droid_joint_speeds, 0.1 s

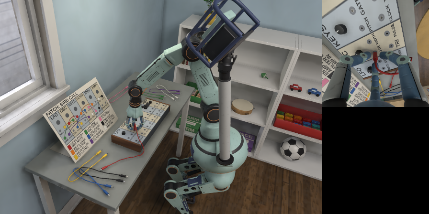R joints -10 8 118 -3 42 -96, 384 70 828, 1 1 -100, -31 95 0, 24, tips 0 -20 147, 17 10 146, -18 10 146. Torso joints 122. Base. Camera 166 1193 1787, 6 -81 -58, -99 -12 7

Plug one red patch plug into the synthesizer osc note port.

[0.00, 0.00, 0.04, 0.00, -0.04, 0.00, 0.87, 0.000, 0.060, -0.010, -0.040, -0.014, -0.002, 0.042, -0.020, 0.000, 0.000, 0.000, 0.000, 0.00]
